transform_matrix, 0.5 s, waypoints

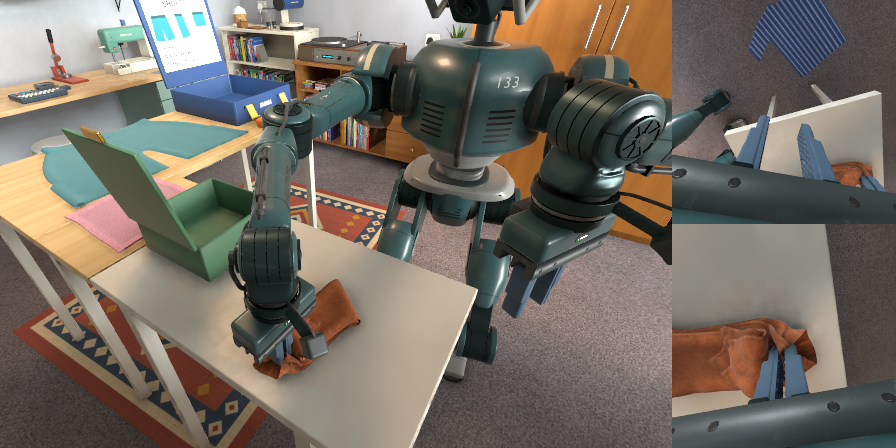R 614 -172 23, -7 -9 -99, 97 -25 -5, 5. L 525 125 172, 0 0 -100, 77 -64 0, 33. Base. Camera 873 34 482, -75 -32 -58, -39 92 -1
right matrix: 0.242 0.968 -0.070 0.614 0.965 -0.247 -0.089 -0.172 -0.103 -0.046 -0.994 0.023; gripper: 0.005
left matrix: 0.639 0.769 -0.003 0.525 0.769 -0.639 0.001 0.125 -0.002 -0.003 -1.000 0.172; gripper: 0.033
base: 0.000 0.000 0.000

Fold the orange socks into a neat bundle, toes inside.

right matrix: 0.240 0.970 -0.034 0.592 0.966 -0.242 -0.087 -0.168 -0.093 -0.012 -0.996 0.057; gripper: 0.000
left matrix: 0.639 0.769 -0.002 0.525 0.769 -0.639 0.001 0.125 -0.001 -0.002 -1.000 0.172
